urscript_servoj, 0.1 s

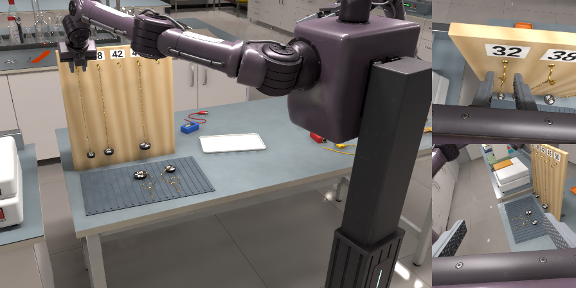R joints 20 56 39 142 -79 39 -75, 335 -150 1383, 31 89 -34, 91 -38 -17, 110. L joints 105 44 -107 38 -52 22 -98, 759 472 1227, 65 -13 -75, -20 -98 -1, 27. Torso joints 856. Base. Camera -581 857 1617, 73 -52 -45, -57 -82 2
servoj([0.3557, 0.9829, 0.6814, 2.4723, -1.3843, 0.6773, -1.3083]) # right
rq_move(0) # right
servoj([1.8404, 0.7730, -1.8726, 0.6562, -0.9123, 0.3833, -1.7029]) # left
rq_move(192) # left
set_torso([0.856])
set_base([0.000, 0.000, 0.0000])

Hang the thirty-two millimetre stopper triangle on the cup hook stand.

servoj([0.3561, 0.9826, 0.6822, 2.4731, -1.3844, 0.6777, -1.3073]) # right
servoj([1.8443, 0.8030, -1.8625, 0.7004, -0.9140, 0.3630, -1.6990]) # left
